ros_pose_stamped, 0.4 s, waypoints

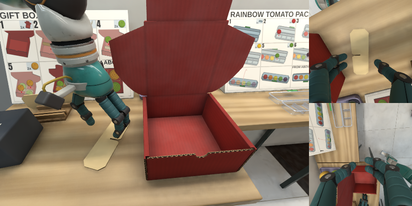R 496 -187 254, 9 5 -99, -90 -42 -10, 20, tips 0 -19 146, 12 18 147, -12 18 147. L 341 210 57, 0 -3 -100, 0 100 -3, 64, tips 0 42 146, 12 -40 147, -12 -40 147. Base. Head 20 37. Camera 189 30 274, 75 27 -61, 34 -94 0
right_pose: {position: {x: 0.4961, y: -0.1870, z: 0.2536}, orientation: {x: -0.841, y: 0.538, z: -0.025, w: 0.044}}
right_gripper: {position: 0.0197}
right_thumb: {thumb_x: 0.0000, thumb_y: -0.0190, thumb_z: 0.1456}
right_index: {index_x: 0.0115, index_y: 0.0179, index_z: 0.1466}
right_middle: {middle_x: -0.0115, middle_y: 0.0179, middle_z: 0.1466}
left_pose: {position: {x: 0.3406, y: 0.2097, z: 0.0568}, orientation: {x: 0.001, y: -1.000, z: 0.014, w: 0.001}}
left_gripper: {position: 0.0641}
left_thumb: {thumb_x: 0.0000, thumb_y: 0.0416, thumb_z: 0.1457}
left_index: {index_x: 0.0115, index_y: -0.0395, index_z: 0.1470}
left_middle: {middle_x: -0.0115, middle_y: -0.0397, middle_z: 0.1467}
base: {forward: 0.0000, left: 0.0000, turn_left: 0.000}
head: {pan: 0.350, tilt: 0.650}

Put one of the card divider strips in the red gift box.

right_gripper: {position: 0.0200}
right_thumb: {thumb_x: 0.0000, thumb_y: -0.0196, thumb_z: 0.1452}
right_index: {index_x: 0.0115, index_y: 0.0182, index_z: 0.1467}
right_middle: {middle_x: -0.0115, middle_y: 0.0182, middle_z: 0.1467}
left_pose: {position: {x: 0.3413, y: 0.2072, z: 0.0161}, orientation: {x: 0.018, y: -1.000, z: 0.010, w: 0.001}}
left_gripper: {position: 0.0644}
left_thumb: {thumb_x: 0.0000, thumb_y: 0.0422, thumb_z: 0.1457}
left_index: {index_x: 0.0115, index_y: -0.0399, index_z: 0.1470}
base: {forward: 0.0001, left: 0.0000, turn_left: 0.000}
head: {pan: 0.349, tilt: 0.648}
